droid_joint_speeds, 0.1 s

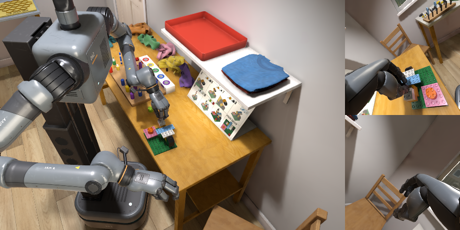R joints -50 53 32 129 -139 25 -153, 419 -412 297, 47 -6 -88, 87 -15 47, 44, tips 17 16 124, 26 77 125, 6 77 125, -13 40 67. L joints 1 56 -62 135 2 -52 39, 332 72 140, 0 0 -100, -75 66 0, 6, tips 17 -36 124, 25 -59 124, 6 -59 125, -13 -42 57. Torso joints 770. Base. Camera 465 -776 1045, -5 69 -72, 100 8 1

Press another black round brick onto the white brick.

[-0.01, 0.00, 0.01, 0.01, 0.00, 0.00, 0.00, 0.53, 0.000, 0.000, 0.000, 0.000, 0.000, 0.000, 0.000, 0.000, 0.000, 0.000, 0.000, 0.000, -0.15, 0.11, 0.01, -0.06, -0.14, 0.22, -0.03, 1.00, 0.000, 0.000, 0.000, 0.000, 0.010, -0.009, 0.000, 0.000, 0.000, 0.000, 0.000, 0.000, 0.000, 0.000, 0.000, 0.00]
